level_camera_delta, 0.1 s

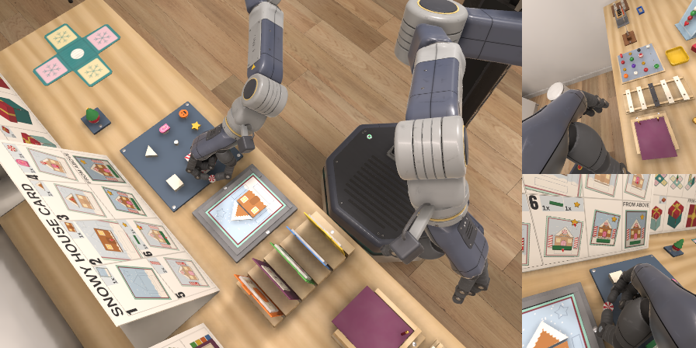R -132 881 411, -2 93 -37, -100 0 5, 4, tips 18 33 106, 18 59 108, 6 44 68, -10 41 61, -22 40 55. L 215 646 152, -21 98 -6, -85 -16 51, 96, tips 15 12 123, 21 -106 124, 4 -106 125, -13 -107 122, -28 -104 102. Camera 922, -3 90 43, 100 3 0

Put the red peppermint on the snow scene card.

R530503466500500500497t500501499i501497499m500500500r500500500l500500500 L500500500
